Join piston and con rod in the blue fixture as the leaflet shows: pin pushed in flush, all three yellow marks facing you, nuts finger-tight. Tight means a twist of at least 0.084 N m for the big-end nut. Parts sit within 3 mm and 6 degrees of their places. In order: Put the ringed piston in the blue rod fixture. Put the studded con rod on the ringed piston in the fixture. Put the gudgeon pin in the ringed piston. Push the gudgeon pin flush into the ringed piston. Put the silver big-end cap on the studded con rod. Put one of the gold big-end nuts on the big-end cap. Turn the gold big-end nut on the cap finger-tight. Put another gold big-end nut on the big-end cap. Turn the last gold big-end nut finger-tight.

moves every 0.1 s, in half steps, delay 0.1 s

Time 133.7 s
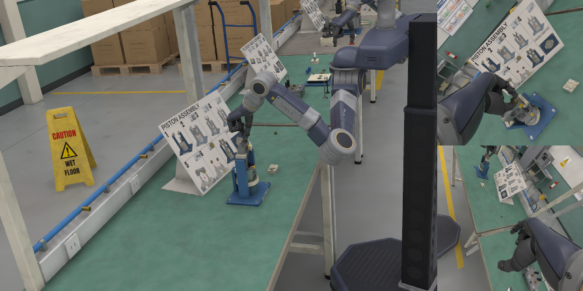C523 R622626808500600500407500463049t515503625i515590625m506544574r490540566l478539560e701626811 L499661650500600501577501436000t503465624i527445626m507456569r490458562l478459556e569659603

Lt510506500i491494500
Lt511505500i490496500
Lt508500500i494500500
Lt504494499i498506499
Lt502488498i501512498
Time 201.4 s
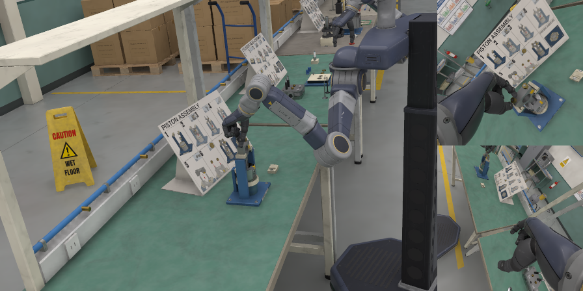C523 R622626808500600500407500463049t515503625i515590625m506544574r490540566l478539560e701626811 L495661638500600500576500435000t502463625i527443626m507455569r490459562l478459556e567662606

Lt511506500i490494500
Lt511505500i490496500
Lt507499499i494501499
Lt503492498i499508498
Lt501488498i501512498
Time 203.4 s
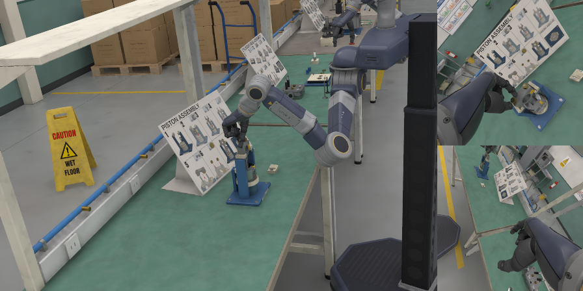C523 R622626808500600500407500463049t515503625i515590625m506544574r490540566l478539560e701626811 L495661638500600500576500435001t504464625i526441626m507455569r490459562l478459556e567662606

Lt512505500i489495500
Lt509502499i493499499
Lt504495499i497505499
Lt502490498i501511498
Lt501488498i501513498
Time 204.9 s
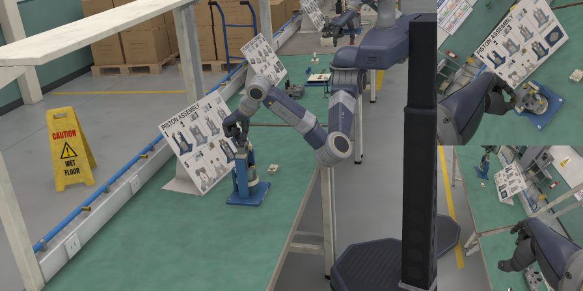C523 R622626808500600500407500463049t515503625i515590625m506544574r490540566l478539560e701626811 L496660638500600500576500435000t507462625i523445626m507455569r490459562l478459556e567662605

Lt495501500i505498500
Lt496502500i503497500
Lt501504500i499495500
Lt507506500i493494500
Lt511506500i490494500
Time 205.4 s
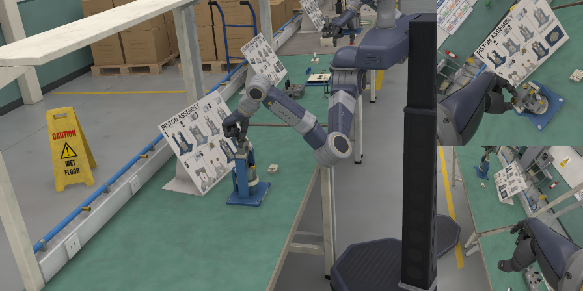C523 R622626808500600500407500463049t515503625i515590625m506544574r490540566l478539560e701626811 L495661638500600500576500435001t504464625i525441626m507455569r490459562l478459556e567662606

Lt510503500i491497500
Lt506498499i495503499
Lt503491498i499509498
Lt501488497i501513497
Lt499489498i502511498
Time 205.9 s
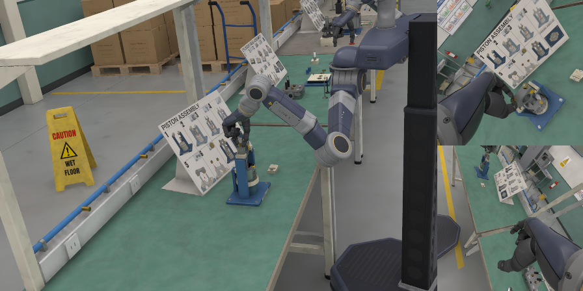C523 R622626808500600500407500463049t515503625i515590625m506544574r490540566l478539560e701626811 L496661638500600500576500435002t516465624i516441625m507455569r490459562l478459556e567662606

L502500500
Lt498489497i502510497
Li503511496
Lt498488497i503511496
Lt499487497i503511496
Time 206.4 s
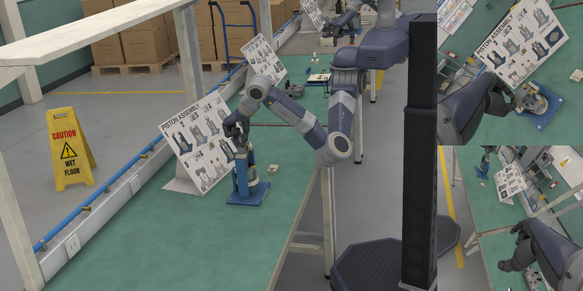C523 R622626808500600500407500463049t515503625i515590625m506544574r490540566l478539560e701626811 L496660638500600500576500435001t511465625i518443625m507455569r490459562l478459556e567662606

Li502511497
Lt501486497i502511497
Lt502487498
Lt498497500i503501500
Lt496500500i504498500
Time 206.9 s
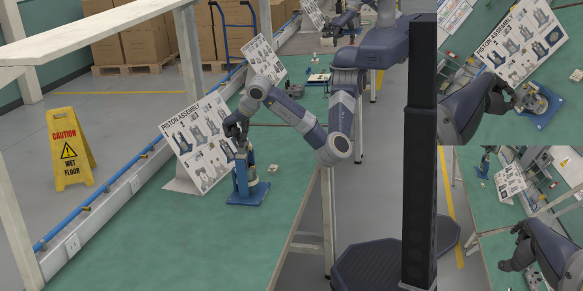C523 R622626808500600500407500463049t515503625i515590625m506544574r490540566l478539560e701626811 L496660638500600500576500435000t506462625i524445626m507455569r490459562l478459556e567662606

Lt496501500i504497500
Lt499503500i501496500
Lt505505500i496494500
Lt510506500i491494500
Lt512505500i490496500
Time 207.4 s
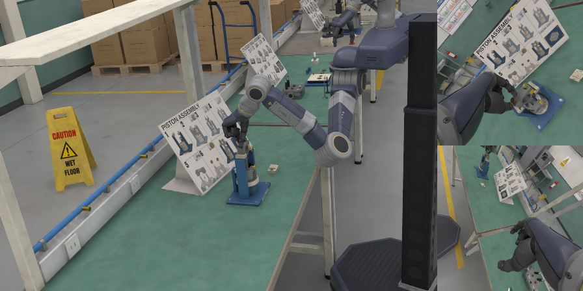C523 R622626808500600500407500463049t515503625i515590625m506544574r490540566l478539560e701626811 L496661638500600500576500435003t506465625i524440626m507455569r490459562l478459556e567662606

Lt508500499i493500499
Lt504494498i498506499
Lt501489498i501511498
Lt501488498i502512498
Lt498489497
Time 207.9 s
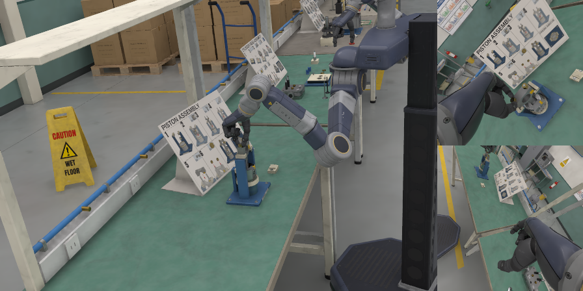C523 R622626808500600500407500463049t515503625i515590625m506544574r490540566l478539560e701626811 L496661638500600500576500435002t516465624i516441625m507455569r490459562l478459556e567662606

Li502510497
Lt498489497i502511496
Lt499488497i503511496
Lt499487497
Lt499486497i503511497
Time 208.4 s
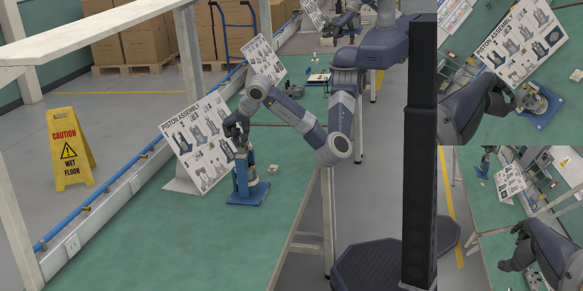C523 R622626808500600500407500463049t515503625i515590625m506544574r490540566l478539560e701626811 L496661638500600500576500435001t512465625i518443625m507455569r490459562l478459556e567662606

Li502511497
hold
Lt501487497i500511496
Lt495498499i504501499
Lt492499499i505499499
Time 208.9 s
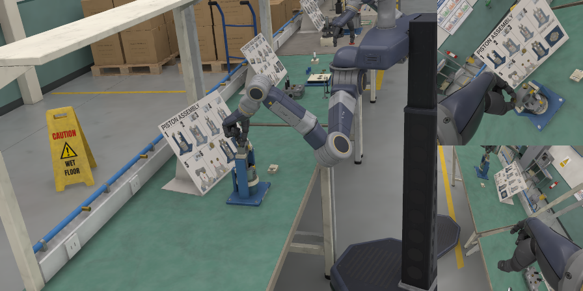C523 R622626808500600500407500463049t515503625i515590625m506544574r490540566l478539560e701626811 L496660638500600500576500435000t509463625i523444626m507455569r490459562l478459556e567662606

Lt495501499i503497500
Lt501504500i498495500
Lt508506500i492494500
Lt511505500i489495500
Lt510502500i492498500
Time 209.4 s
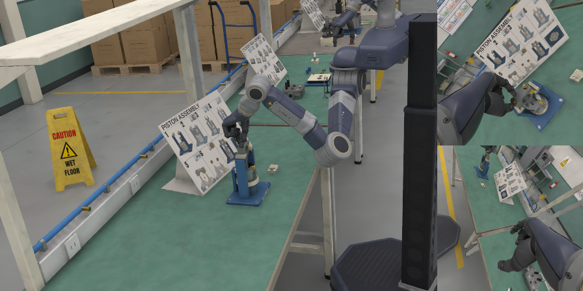C523 R622626808500600500407500463049t515503625i515590625m506544574r490540566l478539560e701626811 L496661638500600500576500435005t508467625i521439625m507455569r490459562l478459556e567662606

Lt506496499i497504499
Lt502490498i500510498
Lt501487498i501512498
Lt498488498i501511498
Lt498489497i502511497
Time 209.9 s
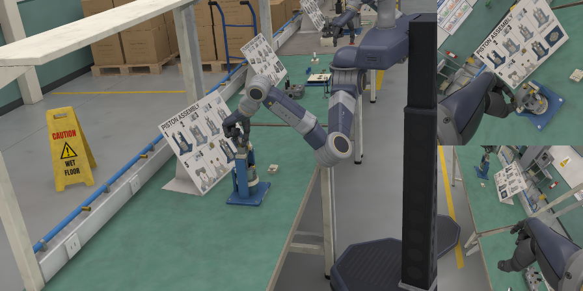C523 R622626808500600500407500463049t515503625i515590625m506544574r490540566l478539560e701626811 L496661638500600500576500435003t516466625i516441625m507455569r490459562l478459556e567662606

Lt498488496
Lt498488496i503511496
Lt498487497i504511497
Lt498486497
Lt498486497i503511497
